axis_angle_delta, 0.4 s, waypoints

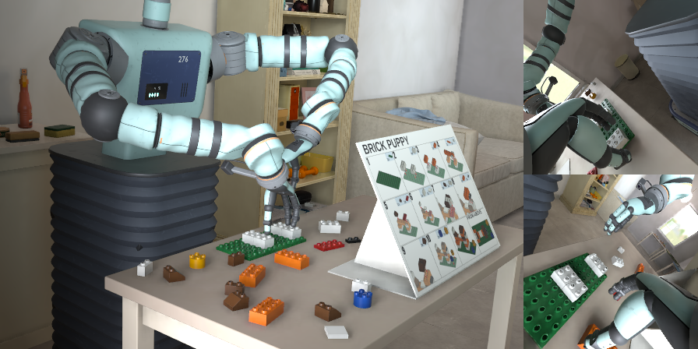R 519 -61 70, 1 0 -100, -7 100 0, 68, tips 13 -1 105, 17 80 106, 3 79 106. L 402 105 102, 0 0 -100, 6 100 0, 42, tips 13 -12 105, 18 -67 106, 4 -67 106. Base. Camera 1331 -1106 467, -62 75 -22, 76 65 5

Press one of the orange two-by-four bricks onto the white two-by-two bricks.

right position: 4.4 -1.0 -0.2; rotation: -0.70 0.03 0.71 0.7; gripper: 7.3; thumb: 0.0 -0.3 0.0; index: 0.0 0.1 0.0; middle: 0.0 0.3 0.0
left position: 0.0 0.0 0.0; thumb: 0.0 0.0 0.0; index: 0.0 0.0 0.0; middle: 0.0 0.0 0.0
base: 0.0 0.0 0.0
